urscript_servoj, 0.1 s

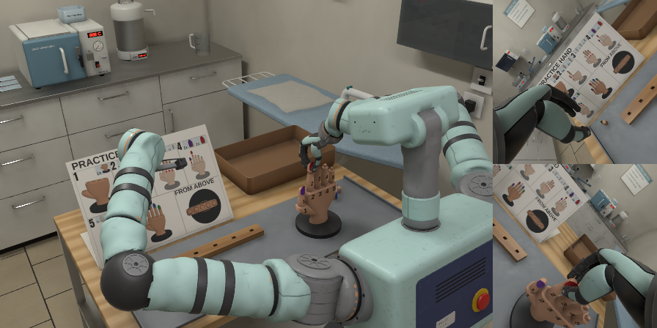R joints 109 63 -71 118 105 -99 108, 496 -96 224, 0 1 -100, 100 8 0, 12, tips 13 27 104, 17 51 105, 3 51 105. L joints 91 97 -58 104 117 -85 53, 524 362 271, 0 -1 -100, -100 8 0, 28, tips 12 -19 105, 17 -60 105, 4 -60 105. Torso joints 203. Base. Camera -397 649 881, 75 -45 -49, -53 -85 -3
servoj([1.8942, 1.0968, -1.2460, 2.0622, 1.8402, -1.7241, 1.8777]) # right
rq_move(219) # right
set_thumb([0.013, 0.027, 0.104]) # right
set_index([0.017, 0.051, 0.105]) # right
set_middle([0.003, 0.051, 0.105]) # right
servoj([1.5918, 1.6886, -1.0135, 1.8116, 2.0490, -1.4879, 0.9332]) # left
rq_move(165) # left
set_thumb([0.012, -0.019, 0.105]) # left
set_index([0.017, -0.060, 0.105]) # left
set_middle([0.004, -0.060, 0.105]) # left
set_torso([0.203])
set_base([0.000, 0.000, 0.0000])

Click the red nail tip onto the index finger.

servoj([1.8845, 1.0965, -1.2486, 2.0672, 1.8268, -1.7179, 1.8800]) # right
rq_move(255) # right
set_thumb([0.014, 0.039, 0.100]) # right
set_index([0.017, 0.044, 0.102]) # right
set_middle([0.003, 0.047, 0.103]) # right
rq_move(164) # left
